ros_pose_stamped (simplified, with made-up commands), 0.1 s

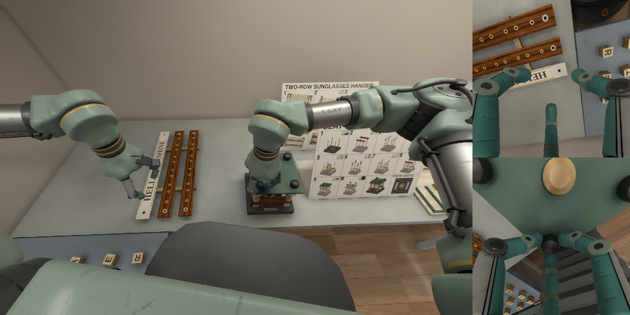R 378 -19 975, 0 0 -100, -86 -51 1, 22, tips 0 -22 145, 16 9 146, -14 8 145. L 319 322 999, 0 0 -100, -89 -45 0, 62, tips 0 39 147, 34 -19 147, -34 -19 146. Base. Head 8 50. Camera 101 13 1434, 63 9 -77, 14 -99 0
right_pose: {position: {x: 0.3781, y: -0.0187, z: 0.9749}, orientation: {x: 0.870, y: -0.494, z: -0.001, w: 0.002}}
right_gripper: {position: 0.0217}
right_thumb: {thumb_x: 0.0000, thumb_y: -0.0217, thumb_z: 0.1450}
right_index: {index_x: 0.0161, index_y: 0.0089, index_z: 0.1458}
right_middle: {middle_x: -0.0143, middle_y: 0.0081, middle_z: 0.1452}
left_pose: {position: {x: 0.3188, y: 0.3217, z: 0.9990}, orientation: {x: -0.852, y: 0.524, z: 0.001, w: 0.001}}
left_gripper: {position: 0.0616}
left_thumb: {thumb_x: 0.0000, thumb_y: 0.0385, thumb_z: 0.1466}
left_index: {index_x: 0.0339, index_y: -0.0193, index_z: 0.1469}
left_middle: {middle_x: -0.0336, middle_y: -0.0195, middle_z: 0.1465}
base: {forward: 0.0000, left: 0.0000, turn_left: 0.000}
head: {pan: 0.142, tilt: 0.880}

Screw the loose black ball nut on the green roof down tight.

right_pose: {position: {x: 0.3793, y: -0.0177, z: 0.9757}, orientation: {x: 0.868, y: -0.497, z: 0.002, w: 0.000}}
right_gripper: {position: 0.0059}
right_thumb: {thumb_x: 0.0000, thumb_y: -0.0055, thumb_z: 0.1375}
right_index: {index_x: -0.0079, index_y: -0.0044, index_z: 0.1301}
right_middle: {middle_x: 0.0073, middle_y: -0.0043, middle_z: 0.1307}
left_gripper: {position: 0.0615}
left_thumb: {thumb_x: 0.0000, thumb_y: 0.0386, thumb_z: 0.1463}
left_index: {index_x: 0.0335, index_y: -0.0193, index_z: 0.1465}
left_middle: {middle_x: -0.0335, middle_y: -0.0193, middle_z: 0.1470}
